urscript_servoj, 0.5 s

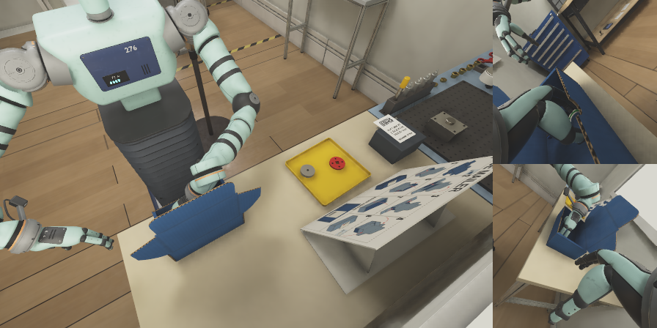R joints 41 56 -16 100 114 -95 -5, 511 -254 900, 0 0 -100, 41 91 0, 81, tips 12 -11 103, 18 89 104, 3 90 105. L joints 59 23 -46 80 94 -80 -15, 507 -25 795, 0 0 -100, -5 100 0, 38, tips 12 -13 104, 18 -63 105, 3 -66 105. Torso joints 209. Base. Camera 859 9 1463, -52 26 -81, 49 87 -4
servoj([0.7075, 0.9799, -0.2715, 1.7414, 1.9885, -1.6544, -0.0945]) # right
rq_move(0) # right
set_thumb([0.012, -0.011, 0.103]) # right
set_index([0.018, 0.089, 0.104]) # right
set_middle([0.003, 0.090, 0.105]) # right
servoj([1.0241, 0.3946, -0.7967, 1.3890, 1.6422, -1.3970, -0.2573]) # left
rq_move(133) # left
set_thumb([0.012, -0.013, 0.104]) # left
set_index([0.018, -0.063, 0.105]) # left
set_middle([0.003, -0.066, 0.105]) # left
set_torso([0.209])
set_base([0.000, 0.000, 0.0000])

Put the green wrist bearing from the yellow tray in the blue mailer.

servoj([0.7079, 0.9791, -0.2718, 1.7391, 1.9886, -1.6546, -0.0957]) # right
set_thumb([0.012, -0.010, 0.104]) # right
servoj([1.0232, 0.3937, -0.7972, 1.3882, 1.6369, -1.3943, -0.2567]) # left
rq_move(119) # left
set_thumb([0.012, -0.010, 0.104]) # left
set_index([0.018, -0.065, 0.105]) # left
set_middle([0.003, -0.068, 0.105]) # left
set_base([0.000, 0.000, -0.0001])
